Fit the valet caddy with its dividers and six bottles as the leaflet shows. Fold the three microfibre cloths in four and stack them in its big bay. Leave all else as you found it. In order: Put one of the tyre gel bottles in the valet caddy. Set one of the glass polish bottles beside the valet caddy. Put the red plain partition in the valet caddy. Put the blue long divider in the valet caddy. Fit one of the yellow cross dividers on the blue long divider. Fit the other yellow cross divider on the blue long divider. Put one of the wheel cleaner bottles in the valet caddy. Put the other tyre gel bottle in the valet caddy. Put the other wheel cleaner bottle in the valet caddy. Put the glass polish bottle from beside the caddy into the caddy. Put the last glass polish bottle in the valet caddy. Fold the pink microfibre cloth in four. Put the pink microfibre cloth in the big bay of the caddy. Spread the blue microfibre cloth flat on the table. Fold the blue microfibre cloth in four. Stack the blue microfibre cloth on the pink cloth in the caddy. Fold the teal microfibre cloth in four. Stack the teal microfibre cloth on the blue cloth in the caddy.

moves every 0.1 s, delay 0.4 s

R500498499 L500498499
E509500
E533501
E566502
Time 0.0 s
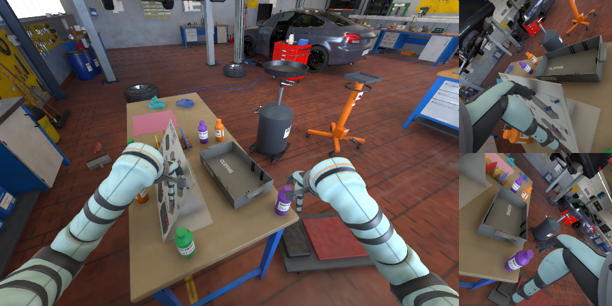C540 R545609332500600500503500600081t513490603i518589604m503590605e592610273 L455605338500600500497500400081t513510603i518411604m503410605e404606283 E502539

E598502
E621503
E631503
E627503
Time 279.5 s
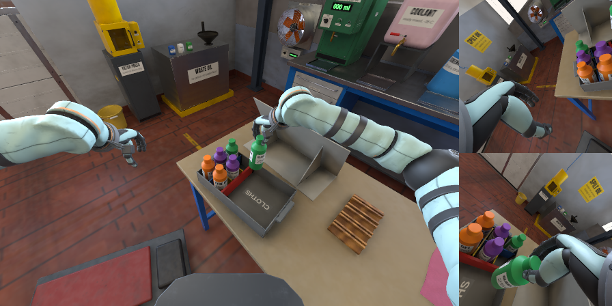C547 R521601363500600500454500589022t513522604i518556605m503556605e593568302 L432592335500600500500500400046t512490604i517431605m503432606e369547270 E500545

R494500507
hold
hold
R502498499t502525491i499483494
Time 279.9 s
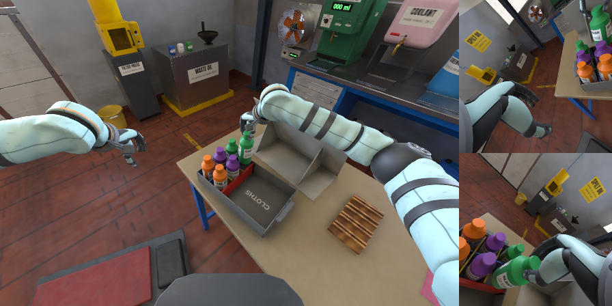C547 R511604372500600500454500589022t513522604i518556605m503556605e582569307 L432592335500600500500500400046t512490604i517431605m503432606e369547270 E500545

hold
hold
hold
Rt502524492i499484495m501491497
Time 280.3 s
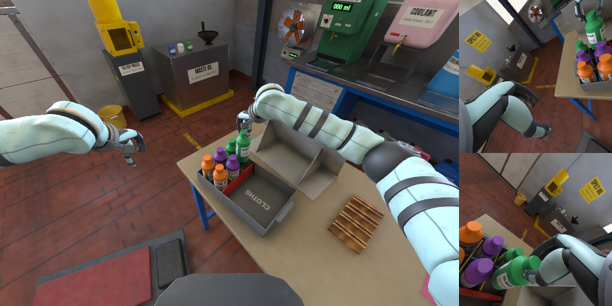C547 R509604374500600501454499589022t513522604i518556605m503556605e579569308 L432592335500600500500500400046t512490604i517431605m503432606e369547270 E500545

hold
hold
Rt502523492i498485495
Rt502522492i498486495m501492496
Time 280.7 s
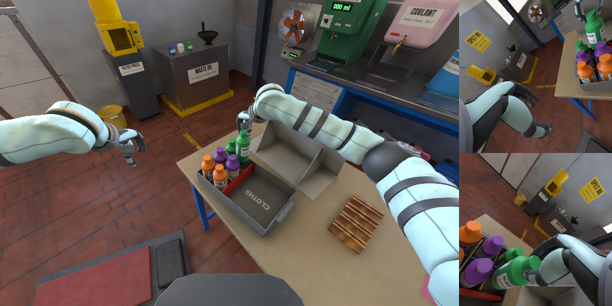C547 R509604374500600501454499589022t513522604i518556605m503556605e579569308 L432592335500600500500500400046t512490604i517431605m503432606e369547270 E500545

Rt502521493
hold
Rt503524492i499485495m500491497
R501498498t503527490i499483494
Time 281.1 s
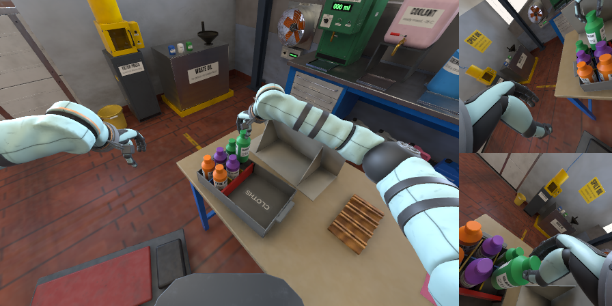C547 R509604374500600501454499589022t512522604i518556605m503556605e579569308 L432592335500600500500500400046t512490604i517431605m503432606e369547270 E500545

R502500498m500490496
R502502498
R502503498t503526490
R502503498i500484494m501491496
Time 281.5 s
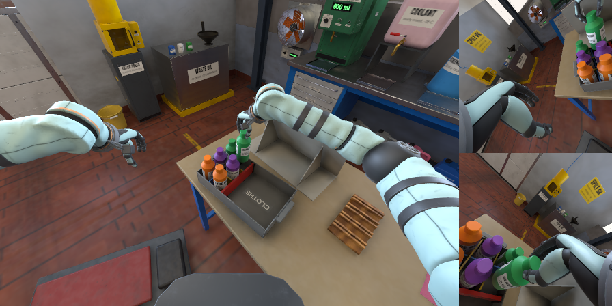C547 R509604374500600501454499589022t513522604i518556605m503556605e579569308 L432592335500600500500500400046t512490604i517431605m503432606e369547270 E500545

R502503499
R501502499
R501503498
R501503498
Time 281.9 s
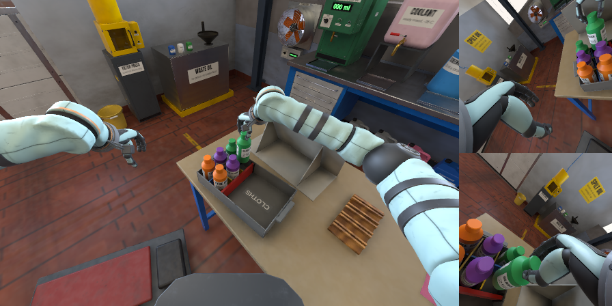C547 R510606374500600501454499589022t513522604i517556605m503556605e580570308 L432592335500600500500500400046t512490604i517431605m503432606e369547270 E500545

R501503499t503527490i498483494m501490496
R501503499
R500503498
R500503498
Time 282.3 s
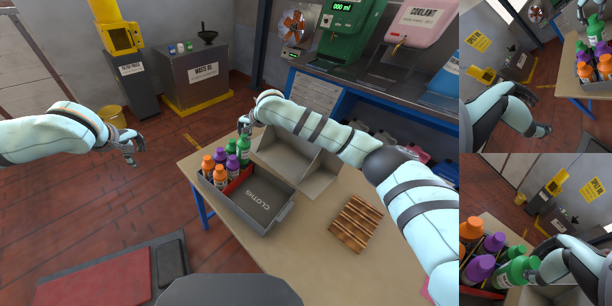C547 R510609374500600501454499589022t513522604i519556605m503556604e580571307 L432592335500600500500500400046t512490604i517431605m503432606e369547270 E500545

R501503499t502526490
R501503499
R501503498
R501503498
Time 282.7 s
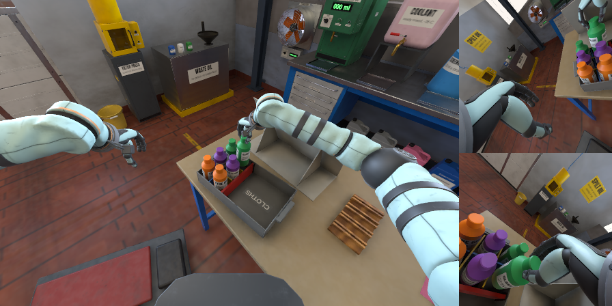C547 R510611374500600501454499589022t513522604i518556605m503556605e579573307 L432592335500600500500500400046t512490604i517431605m503432606e369547270 E500545

R501503499
R501504499
R501504498
R501503498
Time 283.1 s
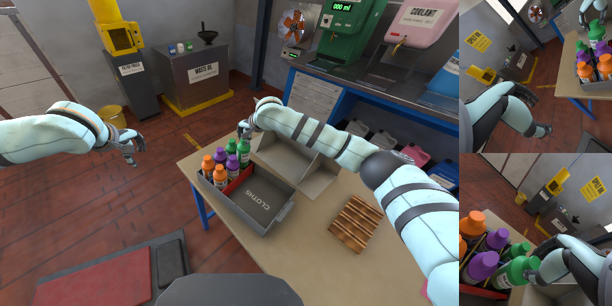C547 R510613374500600501454499589022t513522604i518556605m503556605e579574307 L432592335500600500500500400046t512490604i517431605m503432606e369547270 E500545

R501502499
R501503499
R501503498
R501503498
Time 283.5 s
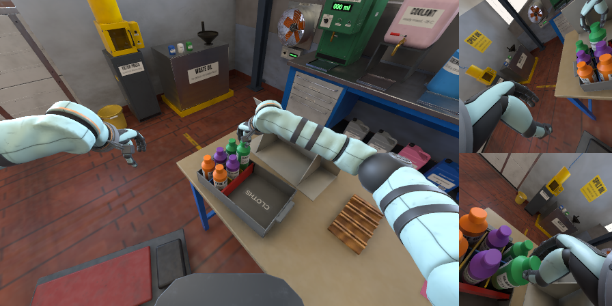C547 R510616374500600501454499589022t513522604i518556605m503556605e579575306 L432592335500600500500500400046t512490604i517431605m503432606e369547270 E500545

R501503499
R501503499
R500503499
R500503499
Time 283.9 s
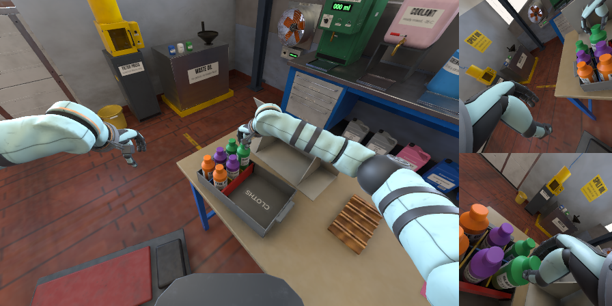C547 R510619374500600501454499589022t513522604i518556605m503556605e579577306 L432592335500600500500500400046t512490604i517431605m503432606e369547270 E500545

R501503498
R501503498
R501503499
R501503499
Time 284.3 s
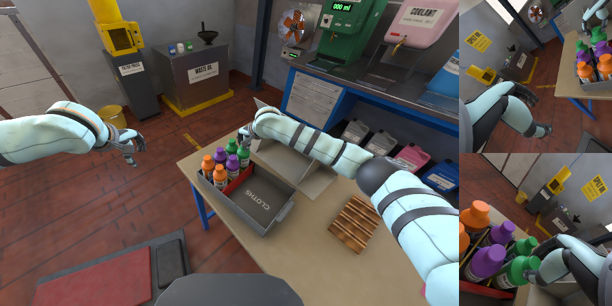C547 R510621374500600501454499589022t513522604i518556605m503556605e578578306 L432592335500600500500500400046t512490604i517431605m503432606e369547270 E500545

R501503498
R501503498
R501503499
R501503499
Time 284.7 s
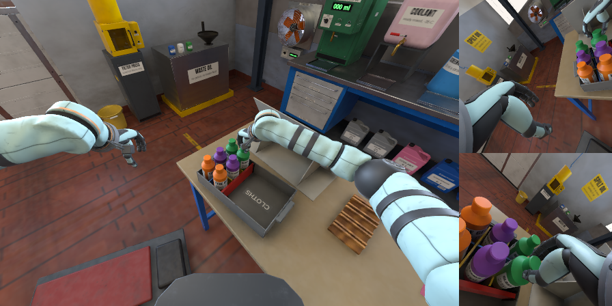C547 R510624374500600501454499589022t513522604i518556605m503556605e578579305 L432592335500600500500500400046t512490604i517431605m503432606e369547270 E500545

R501502499
R501501499
R501497498
hold
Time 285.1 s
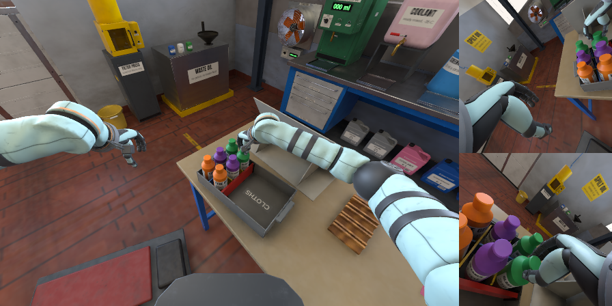C547 R510626374500600501454499589022t513522604i518556605m503556605e578580305 L432592335500600500500500400046t512490604i517431605m503432606e369547270 E500545

hold
hold
hold
hold
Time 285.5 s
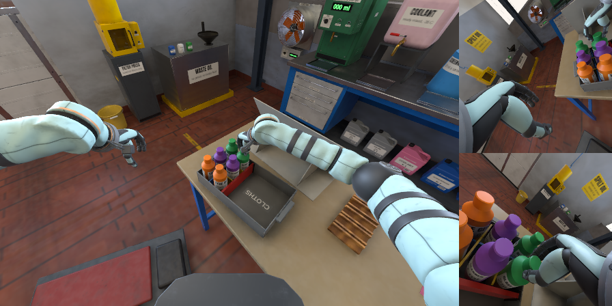C547 R510627374500600501454499589022t513522604i518556605m503556605e578581305 L432592335500600500500500400046t512490604i517431605m503432606e369547270 E500545

R501499499t501515496i500491498m501495498
Rt500501500i500499500m500499500
Rt500499500i500501500m500501500
Rt500499500i499501500m500501500
Rt500499500i500502500m500502500
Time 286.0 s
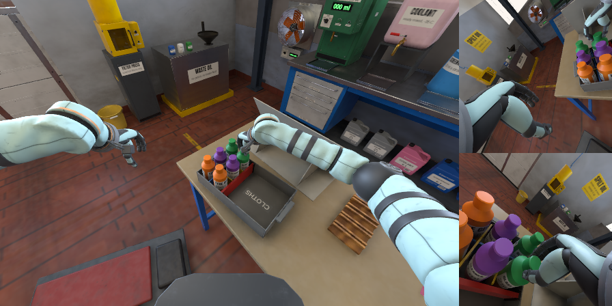C547 R510627374500600501454499589022t513522604i518556605m503556605e578581305 L432592335500600500500500400046t512490604i517431605m503432606e369547270 E500545

Rt500498500i500502500m500502500
Rt500491500i500508500m500508500
Rt500490500i500512499m500513500
Ri499512499m500513500
Ri500504500m500505500
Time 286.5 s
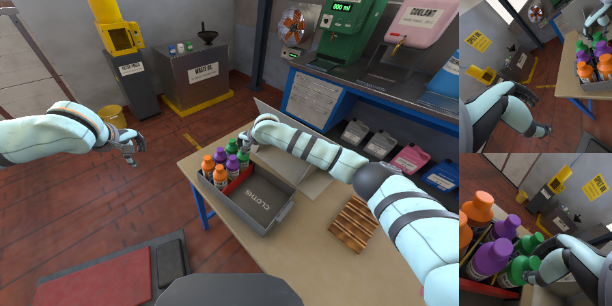C547 R510627374500600501454499589027t513520605i518559606m503559605e577581305 L432592335500600500500500400046t512490604i517431605m503432606e369547270 E500545

Rt500499500i500499500m500499500
hold
Ri500498500
hold
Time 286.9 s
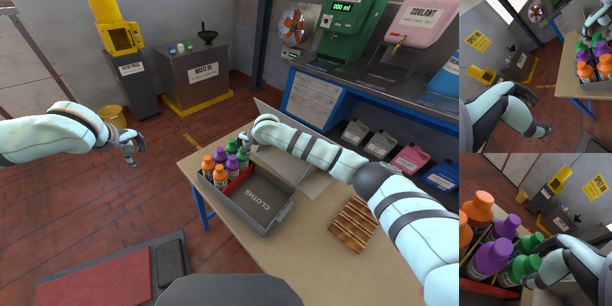C547 R510627374500600501454499589049t512510605i518571605m503572605e577581305 L432592335500600500500500400046t512490604i517431605m503432606e369547270 E500545

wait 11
R502498499
hold
hold
R501490498
R501480498
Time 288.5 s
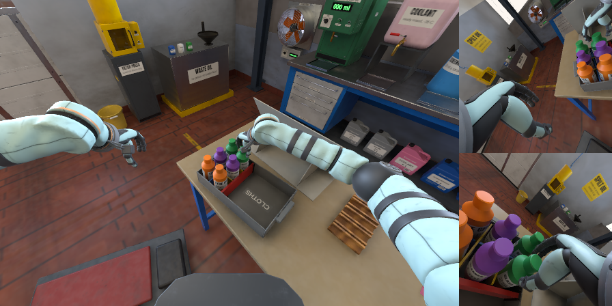C547 R510627374500600501454499589047t512510605i518569605m503569605e577581305 L432592335500600500500500400046t512490604i517431605m503432606e369547270 E500545

R501472499
R501466498
R505465494
R511467488500501500500
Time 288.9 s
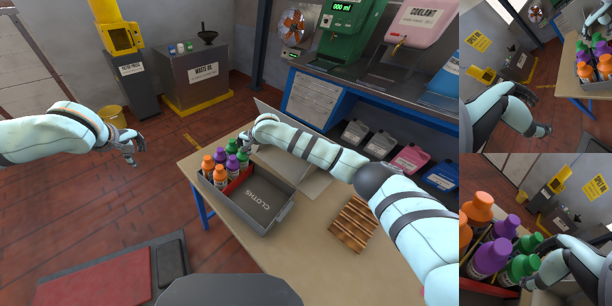C547 R511624374500600501454499589047t512510605i518569605m503569605e578579305 L432592335500600500500500400046t512490604i517431605m503432606e369547270 E500545

R517475481
R522484474500501500500
R526491471499502500500
R527495471
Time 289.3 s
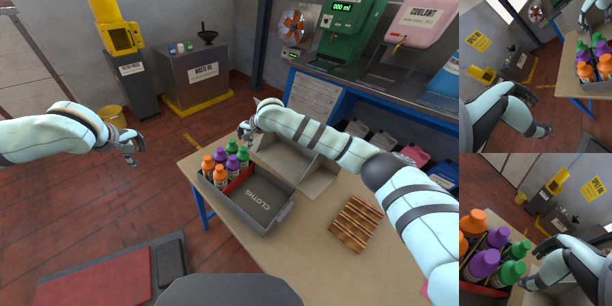C547 R512610373500600501455499589047t512510605i518569605m503569605e583572306 L432592335500600500500500400046t512490604i517431605m503432606e369547270 E500545

R526496471499502500500
R526496470
R526497470499501500500
R526497470499502500500
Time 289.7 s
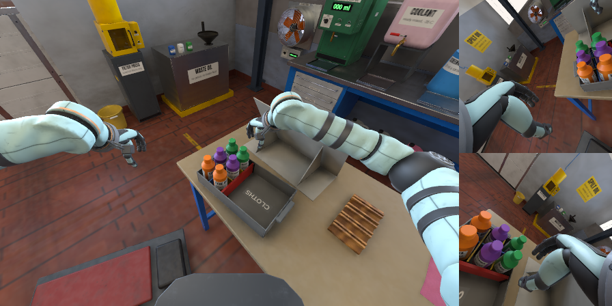C547 R520604364500600502456498590047t512510605i518569605m503569605e593570302 L432592335500600500500500400046t512490604i517431605m503432606e369547270 E500545

R526496470
R526496471499501500500
R525496471499502500500
R525496471
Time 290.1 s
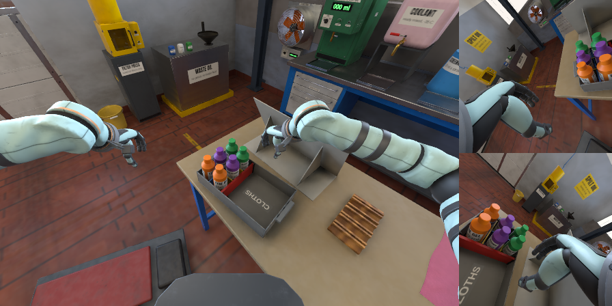C547 R533603349500600501459499591047t512510605i518569605m503569605e609567290 L431592335500600500500500400046t512490604i517431605m503432606e369547270 E500545

R523497473499501500500
R520497477499501500500
R515497482499501500500
R511498487
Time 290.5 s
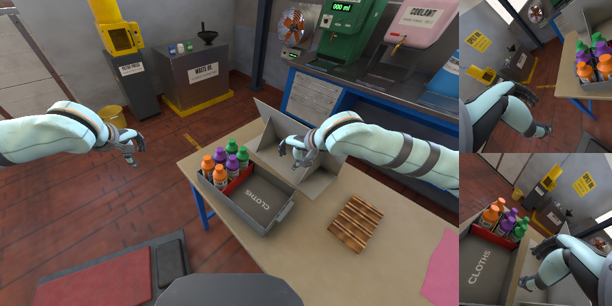C547 R543601339500600501461499592047t512510605i518569605m503569605e617563281 L431592335500600500500500400046t512490604i517431605m503432606e369547270 E500545

R506499493
hold
hold
hold
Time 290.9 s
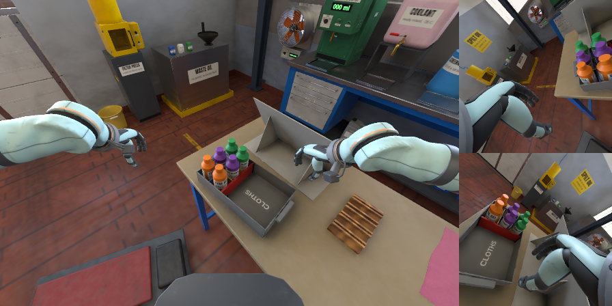C546 R551600329500600501463499593047t512510605i518569605m503569605e625557270 L431592335500600500500500400046t512490604i517431605m503432606e369547270 E500545

hold
hold
R499498498
hold
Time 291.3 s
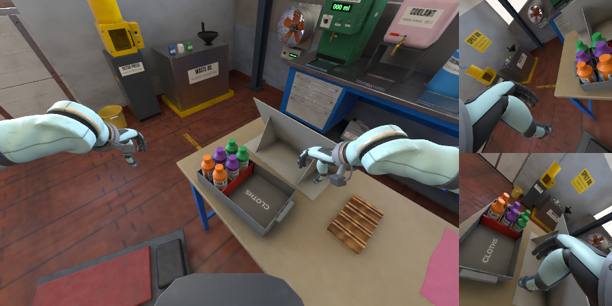C547 R553600327500600500463500593047t512510605i518569605m503569605e626556267 L431592335500600500500500400046t512490604i517431605m503432606e369547270 E500545

hold
hold
B498498496
R500499499 B493493485
B485487469
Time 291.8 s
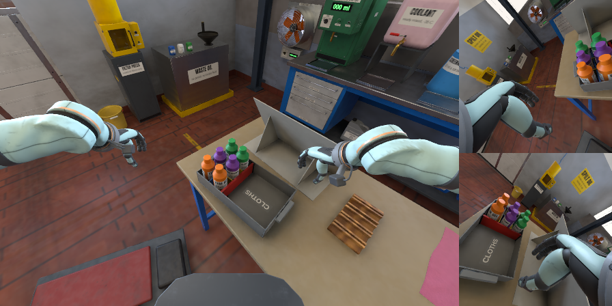C547 R553600327500600500463500593047t512510605i518569605m503569605e626556267 L431592335500600500500500400046t512490604i517431605m503432606e369547270 E500545

B478480455
B472475443
B468472436
B467472433
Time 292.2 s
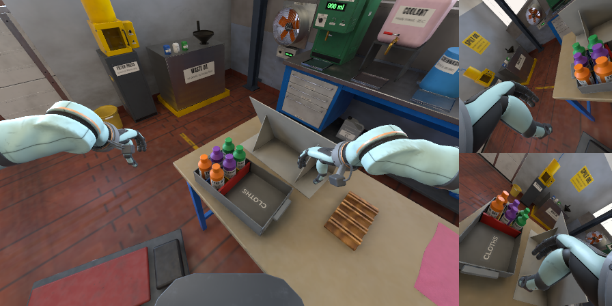C547 R553600326500600500463500593047t512510605i518569605m503569605e626555268 L432593335501600500500500400046t512490604i517431605m503432606e369547268 E500545

B467472434
B470474439
B475478448
B481484461
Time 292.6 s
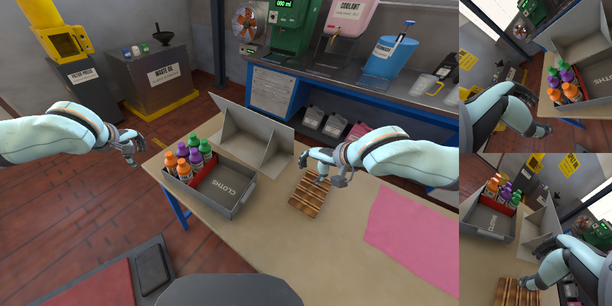C547 R553600326500600500463500593047t512510605i518569605m503569605e623555271 L432592335500600500500500400046t512490604i517431605m503432606e365547268 E500545

B489490477
B496495490
B499493489
B498484475
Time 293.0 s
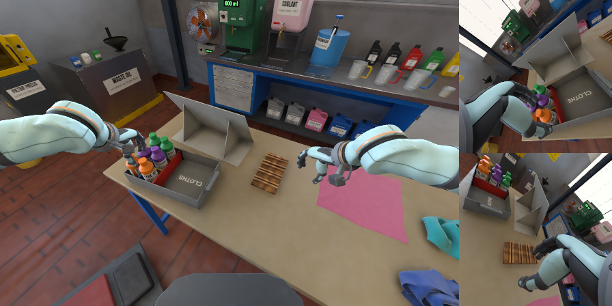C546 R552600328499600500463499593047t512510605i518569605m503569605e623556272 L431592336500600500500500400046t512490604i517431605m503432606e366547270 E500545

B496473459
B494464447
B492458438
B491455433
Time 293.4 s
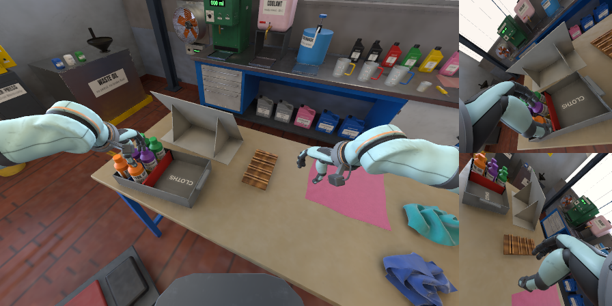C547 R553600327500600500463500593047t512510605i518569605m503569605e626556269 L432593336501600500500500400046t512490604i517431605m503432606e369547269 E500545

B491455433
B492458437
B493464445
B495472456
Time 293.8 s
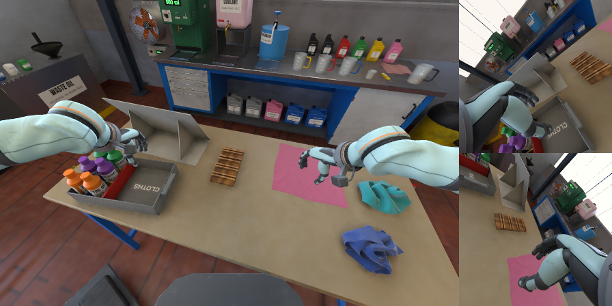C547 R553601327499600500463500593047t512510605i518569605m503569605e625555266 L432592335500600500500500400046t512490604i517431605m503432606e368547270 E500545

B496481470
B498491486
hold
hold
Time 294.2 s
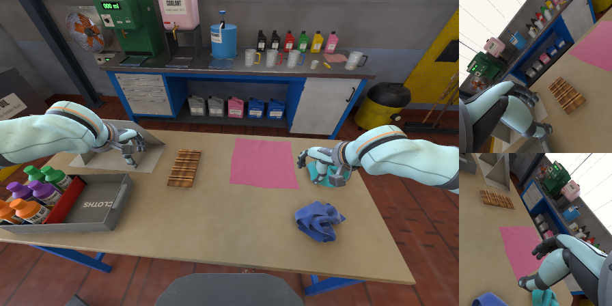C547 R552600327499600500463500593047t512510605i518569605m503569605e622556270 L431592335500600500500500400046t512490604i517431605m503432606e365547268 E500545

hold
hold
hold
hold
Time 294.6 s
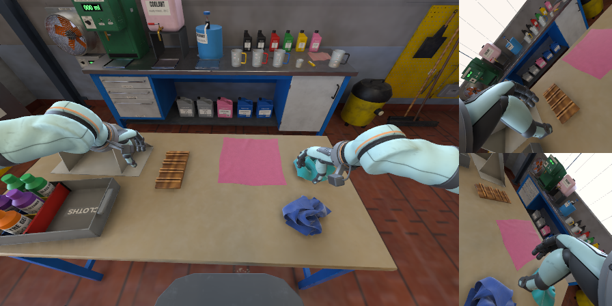C546 R552600327500600500463500593047t512510605i518569605m503569605e624556268 L431592336500600500500500400046t512490604i517431605m503432606e367547270 E500545

hold
hold
hold
hold
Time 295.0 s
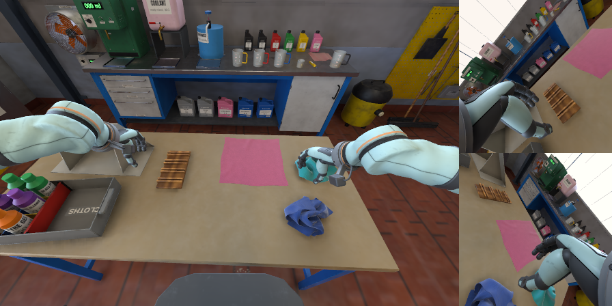C547 R553600327500600500463500593047t512510605i518569605m503569605e626556267 L432592335500600500500500400046t512490604i517431605m503432606e369547270 E500545

hold
hold
hold
hold
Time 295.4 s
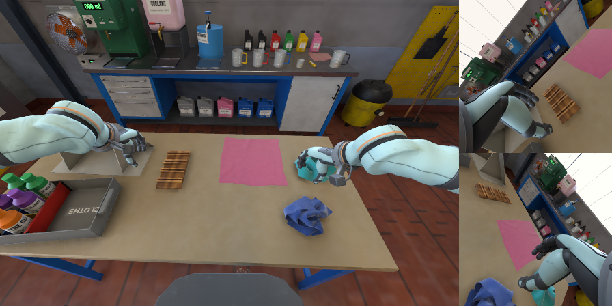C547 R553600327500600500463500593047t512510605i518569605m503569605e626556267 L432592335500600500500500400046t512490604i517431605m503432606e369547270 E500545

hold
hold
hold
hold
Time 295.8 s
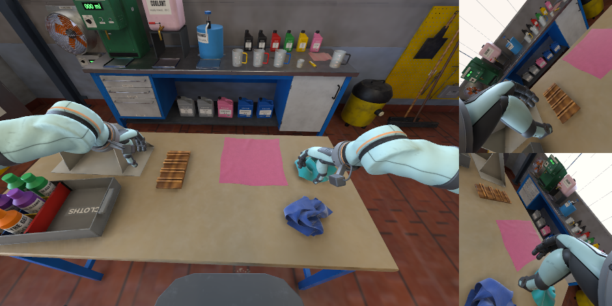C547 R553600327500600500463500593047t512510605i518569605m503569605e626556267 L431592335500600500500500400046t512490604i517431605m503432606e369547270 E500545

hold
R501503504500502500500m500499500 L507503502
R501507509500504500500i500499500m501500500 L514509506i500501500
R501511514500505500500t500501500m500499500 L520513510
R501514518500506500500t501500500 L524516513500501500500
R501515520501506500500t501505500i500497500m500498500 L527518513
R501515520501507500500t500501500i500499500m500499500 L528518513t500499500
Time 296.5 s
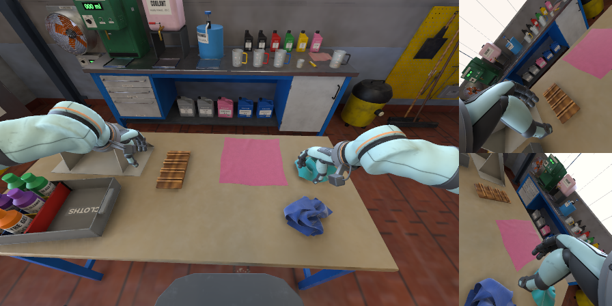C546 R553601328500600500464500593047t512510605i518569605m503569605e626556268 L433593336500600500500500400046t512490604i517431605m503432606e369548272 E500545

R501515519500507500500t500504500i500497500m500498500 L528518513i501501500m500501500
R501515519500507500500t500499500i500501500m500499500 L527519513501501500500
R502516519501508499500i500501500 L527519513i500501500
R501516520501507499500t500499500i500501500 L528519513t500499500
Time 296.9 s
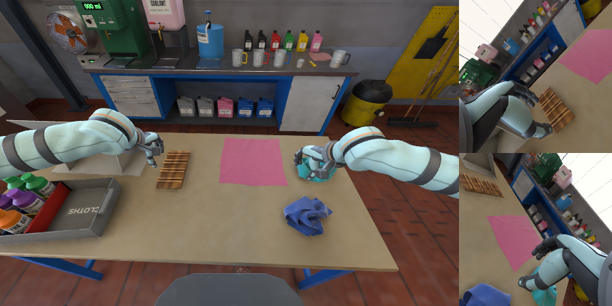C547 R553607336500600500472500596045t513511605i518567605m503568605e623563272 L443601341500600500499500400046t512490604i517432605m503432606e376557283 E500545

R501515520501507500500 L528519513i500501500
R501515520501507500500t500501500 L528519514500501500500
R501516520501507500500i500499500 L528518514m500501500
R501516519500507500500 L527518513501501499500
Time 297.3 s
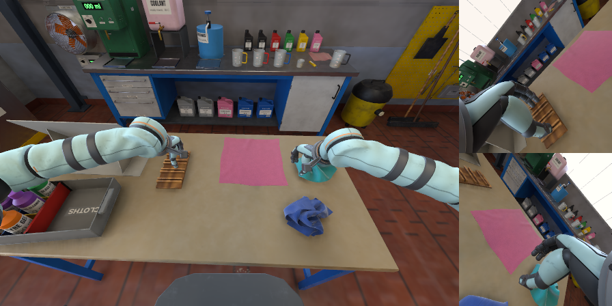C547 R554615345500600500483500599042t513512605i518567605m503567605e618570278 L455610348500600500498500400044t512489604i518432605m503432606e387566293 E500545

R501518517500507500500m500499500 L527518513501501499500t500499500i500501500
R500520515501506500500 L527519513t500499500i499500500
R500522511501504500500 L527519513t500495500i500503500m500502499
R500523508501503500500 L526520513501501500500t500499500i500500501m500501499
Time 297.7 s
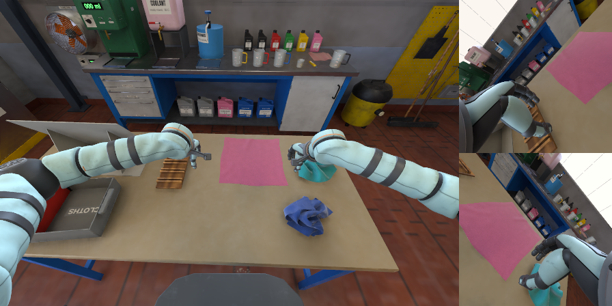C547 R554623355500600500494500600042t513512605i518567605m503567605e612576282 L468619355499600499498499400043t513488604i518433605m503433606e399573300 E500545

R500524504 L523523512i500501500m500501500
R499525501 L519527510
R499526500 L513531506
R499525499 L506533503
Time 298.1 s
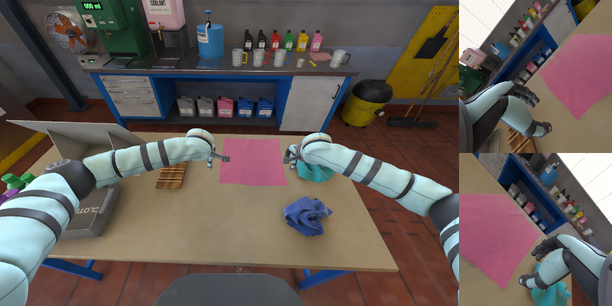C547 R555634362499600500503500600041t513513605i518566605m503566605e606584285 L482629362500600500496500400039t513486604i518435605m503434605e416580305 E500545

R499522498 L501531501e511511496
R499519498 L499527499e508508497
R500515499 L498521499
R499510499 L499515499
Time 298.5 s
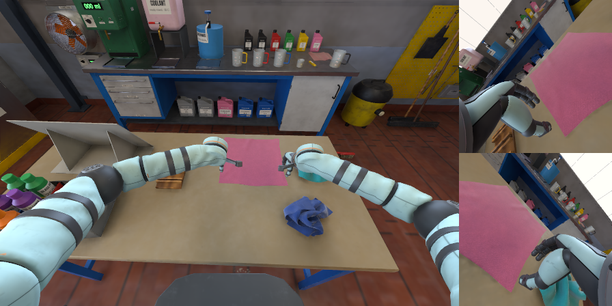C547 R554645363499600500504500600041t513513605i518566605m503566605e603588285 L489641366499600500496500400039t513487604i518435605m503435605e424585305 E500545

R499504499 L499507499
hold
hold
hold
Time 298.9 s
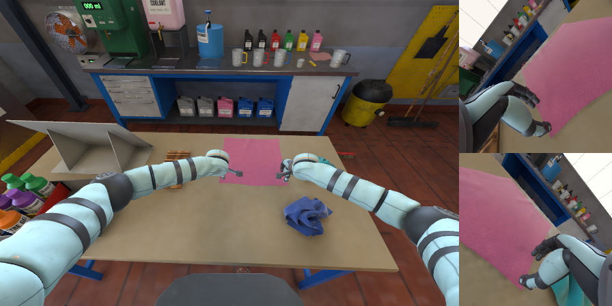C547 R555654363500600500504500600041t513513605i518566605m503566605e600592284 L490653366500600500496500400039t513487604i517435605m503435605e428589303 E500545

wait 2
L498499499
hold
R499498499
L499498499
hold
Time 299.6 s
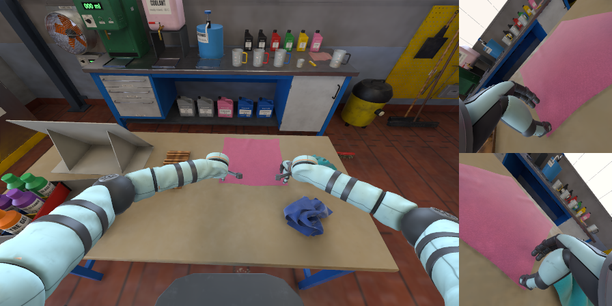C547 R555656363500600500504500600041t513513605i518566605m503566605e600593284 L490655366500600500496500400039t513487604i517435605m503435605e429590302 E500545

hold
R499500499 L499500499
R499501499 L499501499
R499501499
R499501499 L500500499
L500501499
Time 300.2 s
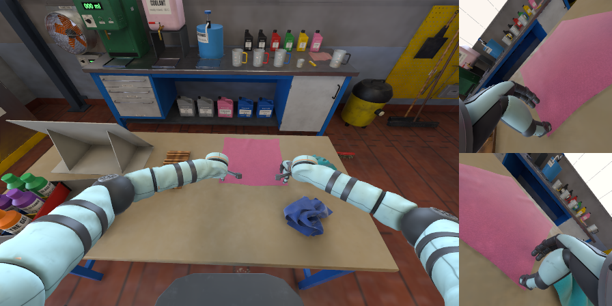C547 R554656363500600500504500600041t513513605i518566605m503566605e600593284 L489656366500600500496500400039t513487604i517435605m503435605e428590302 E500545

R500499499 L499501499
R500500499 L499501499
L499501499
R499499499 L499501499
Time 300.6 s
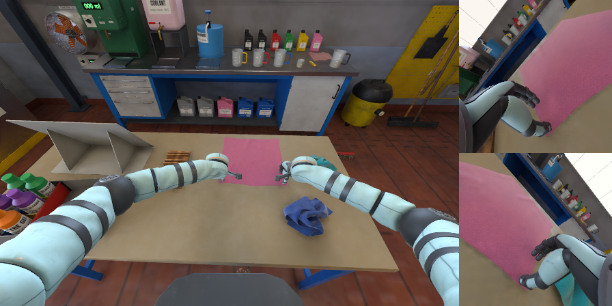C547 R554657363500600500504500600041t513513605i518566605m503566605e599594284 L489657366500600500496500400039t513487604i517435605m503435605e429591302 E500545

R499499499 L499501499
R499500499 L499501498
R499500499t500501500i500499500 L499501498t500498500i500501500m500501500
Rt500510498i500494499m500497499 L499501499t501488498i500507499m500504499
